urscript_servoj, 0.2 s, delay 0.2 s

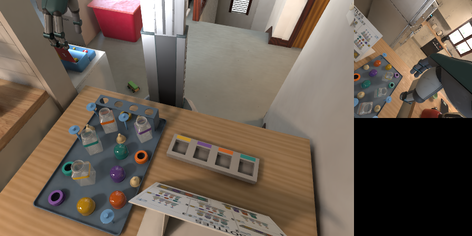R joints 12 27 113 3 -7, 608 -106 494, -1 -8 -100, 99 -11 0, 55, tips 15 12 125, 21 82 125, 4 82 125. Torso joints 980. Base. Camera 1060 227 812, -60 -7 -80, -14 99 2
servoj([0.2100, 0.4718, 1.9695, 0.0480, -0.1306])
rq_move(109)
set_thumb([0.015, 0.012, 0.125])
set_index([0.021, 0.082, 0.125])
set_middle([0.004, 0.082, 0.125])
set_torso([0.980])
set_base([0.000, 0.000, 0.0000])

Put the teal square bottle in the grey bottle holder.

servoj([0.2146, 0.4581, 1.9879, 0.0390, -0.1333])
rq_move(108)
set_thumb([0.015, 0.011, 0.125])
set_base([0.047, -0.002, -0.0741])
